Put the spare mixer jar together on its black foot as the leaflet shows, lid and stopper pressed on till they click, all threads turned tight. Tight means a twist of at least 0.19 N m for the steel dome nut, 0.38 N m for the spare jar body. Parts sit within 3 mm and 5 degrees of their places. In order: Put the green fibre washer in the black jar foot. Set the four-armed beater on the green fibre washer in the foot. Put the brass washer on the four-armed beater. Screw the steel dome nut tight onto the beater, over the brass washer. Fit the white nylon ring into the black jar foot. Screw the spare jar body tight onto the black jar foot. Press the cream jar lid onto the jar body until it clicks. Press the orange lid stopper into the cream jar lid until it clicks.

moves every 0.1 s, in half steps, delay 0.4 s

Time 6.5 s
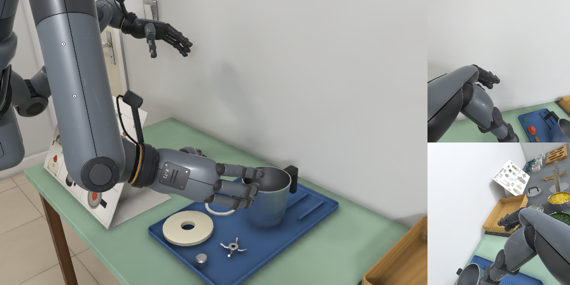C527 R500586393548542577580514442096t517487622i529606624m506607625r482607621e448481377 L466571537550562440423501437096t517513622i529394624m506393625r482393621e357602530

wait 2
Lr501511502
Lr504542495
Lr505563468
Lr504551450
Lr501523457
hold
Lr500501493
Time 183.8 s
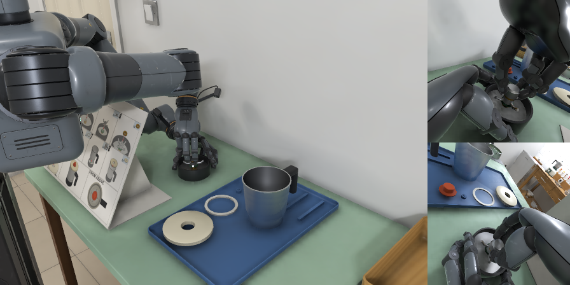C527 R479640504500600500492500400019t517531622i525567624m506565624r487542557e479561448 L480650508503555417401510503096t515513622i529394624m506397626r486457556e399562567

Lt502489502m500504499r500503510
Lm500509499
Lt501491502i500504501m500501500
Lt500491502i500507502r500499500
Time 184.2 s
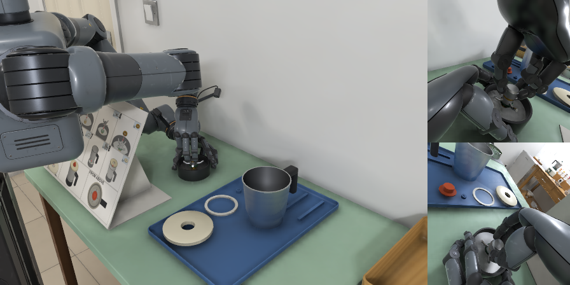C527 R479640504500600500492500400019t517531622i525567624m506565624r487542557e479561448 L480650507503556417401510503096t515513622i529394624m506397626r486457556e399562567

Lt500490503m500499501r500500498
Lr500500497
Lr500500497
hold
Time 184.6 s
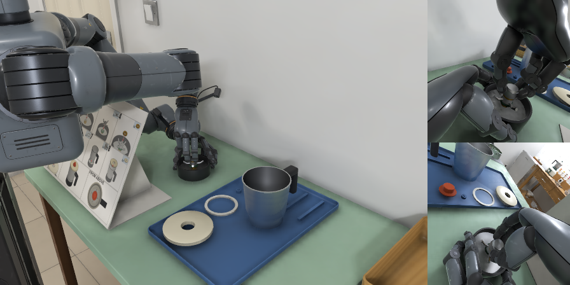C527 R479640504500600500492500400019t517531622i525567624m506565624r487542557e479561448 L480650507502556417401509504095t516509623i529394623m506399625r487460566e399562567

L499506494
hold
Rt500511497m500493497r500501500
R502500500500532500500t502521493i499487497m500488495
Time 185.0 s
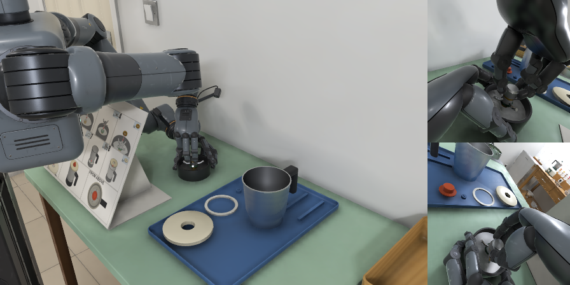C527 R479640504500600500492500400019t517531622i525567624m506566624r487542557e479561448 L480650507502556417401509504096t515509623i529395624m506399625r487460562e399562567

R502500500500578500500t503530487i499482494m500483492
R500500498502604500500t504530487e524512478
R500500498502610500500t505531486i498481494m500481492
R498500498502612502500e556510439
R498500498502612502500
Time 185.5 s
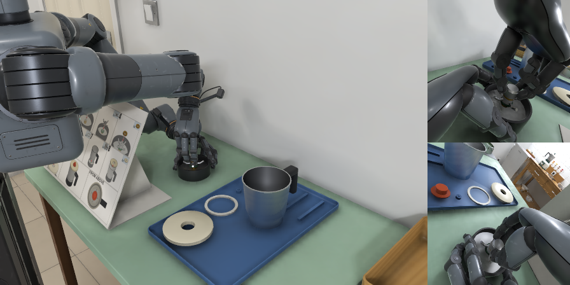C527 R479640504500600500483500401018t516532622i525567624m506566624r486543557e479562447 L480650507502556417401509504095t515509623i529395624m506399625r487460562e399562567

R496502500500610502500m500482492e561500409
R496502500500610502500
R496502500502610500500t504530487i499484495m500485493
R496502500502608500500t504527489i499486495m500487494e539478403
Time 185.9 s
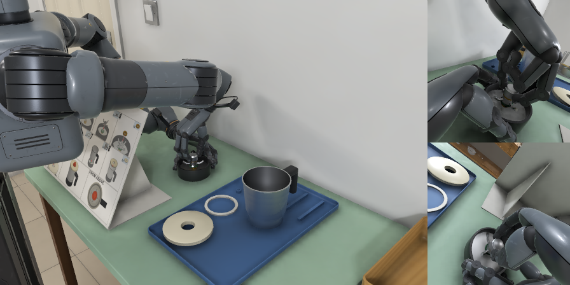C527 R479640504501600500411501454017t516532622i525566624m506565624r486543557e487564438 L480650507502556417401510504096t515509623i529395624m506399625r487460562e399562567

R496502502502596500500t502513496i500494498m500494497
R496502504502578500500t501500500i500501500m500500501e518450457 L498506496
R498502504502568500500t500499500m500501500
R498502502502554500500i500503500m500503500e507442491 Lt503490502r500499499
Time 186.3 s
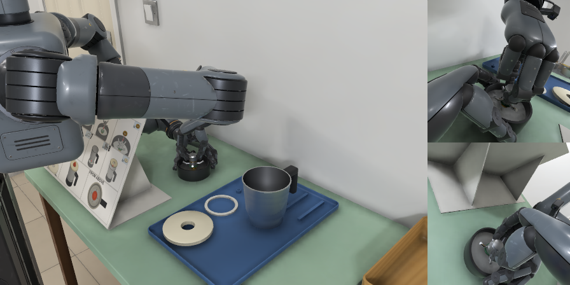C527 R479640503501600499406501535017t516531623i525565624m506564624r486543557e500564417 L480650507502556417401510504096t515509623i529395624m506399625r487460562e399562567

R496500500502528502500t500501499i500503500m500503500
R496500500500498500500t501499499i500504500m500505500
R500502502500466498500t502495500i501506501m500506501r500498504e496546500
R502502502500444500500t502495500i500503500m500505500r500499505
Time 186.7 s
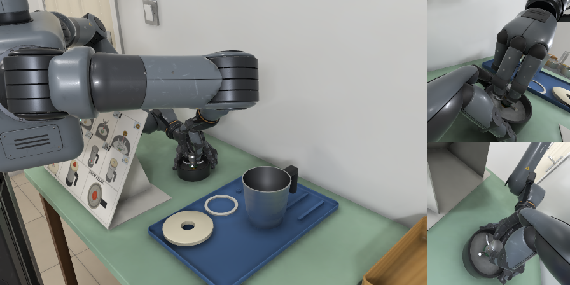C527 R478640503500600499442501581022t516527623i525566624m506564624r486543557e504553407 L480650507502556417401510504096t515509623i529395624m506399625r487459562e399562567

R504502498498430500500t501496500i500502500r500499505
R502502498498416500500t500499500r500499505 Lt501489503i499506502m500501500
R502500502500406502500r500499505
R502500502498400502500e464518589 Lt500487503m500502500r500500499
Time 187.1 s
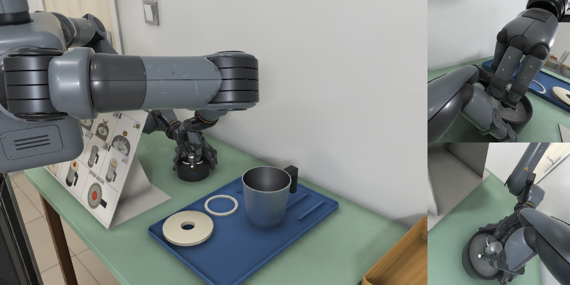C527 R478640504500600500434500575032t517522623i526572625m506570624r487542559e505554406 L480650507502556417401510504095t516509623i529396624m506399625r487459561e399562567

R502500502498400500500
R502498502498400498500 Lt500489502i499508502
R504498500498400498500e443494591
R504498502498400498500 Lt499488502i499509503m500503500
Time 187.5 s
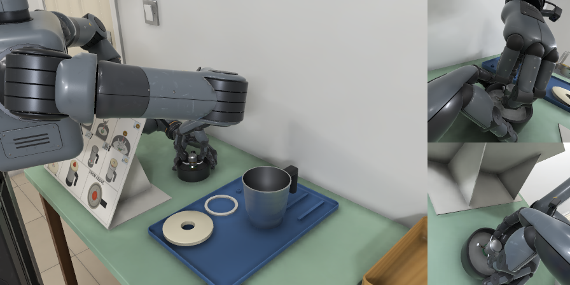C527 R478640504499600501402499520035t517520623i526572624m506572624r487540566e500564416 L480650507502556417401509504095t516509623i529395624m506399625r487459561e400562567

R502500502498400498500t500503500i500497500m500497500
R502500502498400498500t500504500i500496500m500496500e451490554 Lt499485503i499510503r500500499
R502498502498412498500i500499500m500496500
R504498500498450496500t500503500i500501500m500496500 Lt499483503i499512504m500504501r500500499
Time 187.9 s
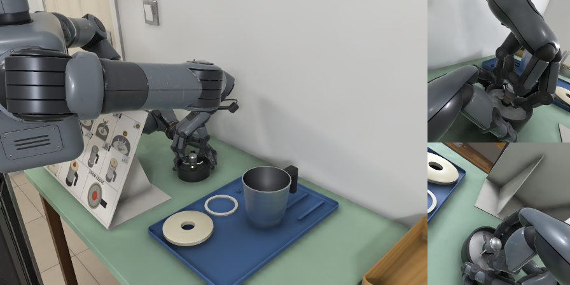C527 R478640504499600501410500456035t517520623i526572624m506572624r487540566e490565435 L480650507502556417400509504093t516507623i529396624m506399625r487459560e399562567

Rt500503501m500496501 Lt499482503m500505501r500499499
R506500501500498498500m500496501 Lt500481503i499513504r500499499
Rt500503500m500501500
Rt500505500
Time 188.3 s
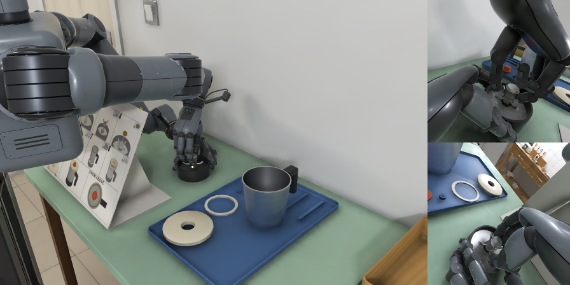C527 R478640504498600500466500406030t517524623i526573625m506568624r487540566e480563447 L480650507502556417400509504094t516508623i529395624m506400625r487459560e399562567

Rt500505500 Lt500479503i499513503m500506500r500500499
hold
Rt500504500i500499500 Lt500478503i499514504m500507500r500500498
Rt500504500
Rt500502500i500496500m500499500
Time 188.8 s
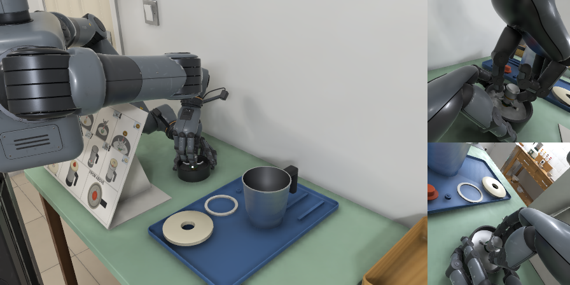C527 R478640504499600500468500405026t517528624i526574625m506568625r487540566e479563447 L480650507502556417400509504093t515508623i529395624m506400626r487458559e399562567

Rt500488500i500498500m500505500
Rt500480499i500502499m500510499
Rt500484499i500503499m500511499
Rt500492500i500503500m500505500
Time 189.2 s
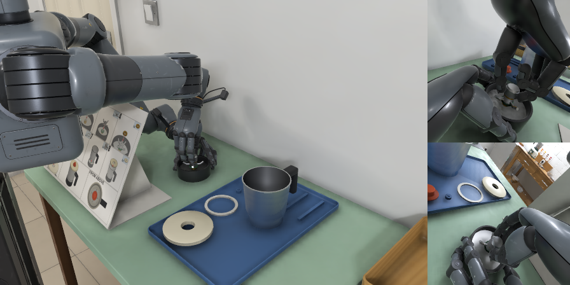C527 R478640504500600500468500405021t517533624i526574625m506568625r487540566e479563447 L480650507502556417400509504093t516507623i529395624m506400625r486458557e399562567

Rt500499500
Rm500498500
R500492500
R500476500m500499500
